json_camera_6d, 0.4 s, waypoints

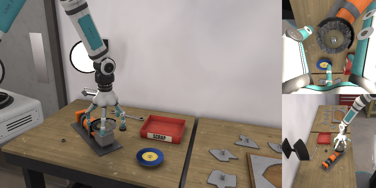R -151 117 995, -3 91 41, 95 -11 31, 132, tips 0 -74 146, 113 -36 129, 43 59 147, -43 60 147, -112 -36 129. Base. Camera 1480, 0 -93 -37
{"arm": {"position": [-0.151, 0.117, 0.995], "rotation": [-0.325, -0.396, 0.859, 0.945, -0.107, 0.308], "gripper": 0.132, "thumb": [0.000, -0.074, 0.146], "index": [0.113, -0.036, 0.129], "middle": [0.043, 0.059, 0.147], "ring": [-0.043, 0.060, 0.147], "little": [-0.112, -0.036, 0.129]}, "base": [0.000, 0.000, 0.000]}

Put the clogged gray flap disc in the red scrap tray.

{"arm": {"position": [-0.151, 0.145, 1.006], "rotation": [-0.317, -0.390, 0.864, 0.948, -0.097, 0.303], "gripper": 0.132, "thumb": [0.000, -0.074, 0.146], "index": [0.112, -0.036, 0.129], "middle": [0.044, 0.060, 0.147], "ring": [-0.044, 0.060, 0.147], "little": [-0.113, -0.036, 0.129]}, "base": [0.000, 0.000, 0.000]}
